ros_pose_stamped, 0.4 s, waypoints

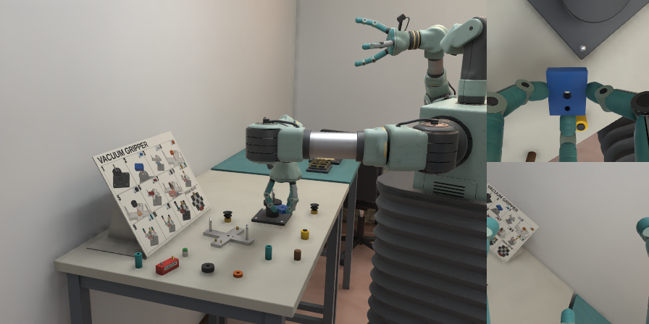R 424 -218 561, 82 57 -7, 58 -81 12, 142, tips 0 -82 147, 71 41 147, -71 41 147. L 476 131 73, 0 0 -100, 11 -99 0, 35, tips 0 28 146, 25 -15 146, -17 -10 145. Base. Camera -241 1242 538, 60 -76 -24, -78 -62 1
right_pose: {position: {x: 0.4236, y: -0.2184, z: 0.5610}, orientation: {x: -0.683, y: -0.263, z: -0.661, w: 0.165}}
right_gripper: {position: 0.1421}
right_thumb: {thumb_x: 0.0000, thumb_y: -0.0818, thumb_z: 0.1467}
right_index: {index_x: 0.0707, index_y: 0.0408, index_z: 0.1467}
right_middle: {middle_x: -0.0707, middle_y: 0.0408, middle_z: 0.1467}
left_pose: {position: {x: 0.4763, y: 0.1310, z: 0.0732}, orientation: {x: 0.998, y: 0.055, z: -0.001, w: 0.001}}
left_gripper: {position: 0.0350}
left_thumb: {thumb_x: 0.0000, thumb_y: 0.0278, thumb_z: 0.1458}
left_index: {index_x: 0.0250, index_y: -0.0150, index_z: 0.1457}
left_middle: {middle_x: -0.0170, middle_y: -0.0097, middle_z: 0.1450}
base: {forward: 0.0000, left: 0.0000, turn_left: 0.000}

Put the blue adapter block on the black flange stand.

right_pose: {position: {x: 0.4236, y: -0.2184, z: 0.5609}, orientation: {x: -0.682, y: -0.263, z: -0.662, w: 0.165}}
left_pose: {position: {x: 0.5259, y: 0.1229, z: 0.1336}, orientation: {x: 0.904, y: 0.428, z: -0.002, w: 0.001}}
left_gripper: {position: 0.0201}
left_thumb: {thumb_x: 0.0000, thumb_y: 0.0209, thumb_z: 0.1436}
left_index: {index_x: 0.0170, index_y: -0.0080, index_z: 0.1427}
left_middle: {middle_x: -0.0104, middle_y: -0.0062, middle_z: 0.1424}
base: {forward: -0.0001, left: -0.0001, turn_left: 0.000}
